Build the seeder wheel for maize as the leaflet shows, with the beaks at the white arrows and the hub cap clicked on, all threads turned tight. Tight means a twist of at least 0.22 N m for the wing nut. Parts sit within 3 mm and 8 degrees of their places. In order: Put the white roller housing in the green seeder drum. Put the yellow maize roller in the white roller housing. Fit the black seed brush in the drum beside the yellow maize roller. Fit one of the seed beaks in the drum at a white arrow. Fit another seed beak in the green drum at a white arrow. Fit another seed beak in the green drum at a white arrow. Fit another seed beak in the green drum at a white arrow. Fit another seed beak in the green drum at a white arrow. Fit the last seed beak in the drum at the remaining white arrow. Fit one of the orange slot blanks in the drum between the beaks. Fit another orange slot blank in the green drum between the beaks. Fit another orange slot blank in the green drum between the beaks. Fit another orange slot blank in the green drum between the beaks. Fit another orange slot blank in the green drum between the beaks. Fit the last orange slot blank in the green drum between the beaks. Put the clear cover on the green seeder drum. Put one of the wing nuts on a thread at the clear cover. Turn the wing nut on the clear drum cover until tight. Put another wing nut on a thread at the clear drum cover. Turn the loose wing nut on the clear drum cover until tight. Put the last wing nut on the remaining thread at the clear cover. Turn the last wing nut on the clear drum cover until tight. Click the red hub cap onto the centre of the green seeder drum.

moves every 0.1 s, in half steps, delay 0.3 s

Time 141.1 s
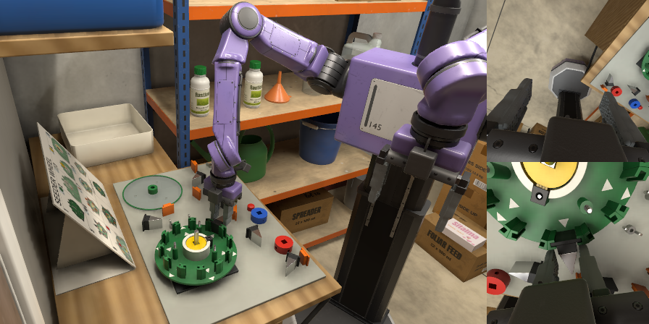C530 R497670455500600500414499550031e503547504 L570589367500600500421500561094e638517413

R595508496500410500500e503500477
R597522496502406498500e500510463
R587534496502402498500e497522458
R569542498502408498500e494530460
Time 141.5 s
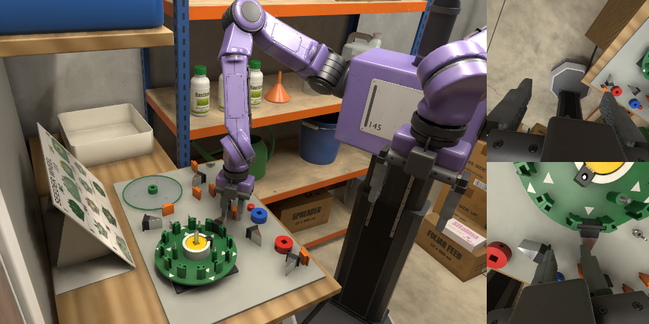C530 R508668454499600500401499517034e504545504 L570588367500600500421500561094e638517413

R549544498500418498500e491534467
R531538500500438498500e492532473
R516530499498462500500e494524481
R508520498498482500500
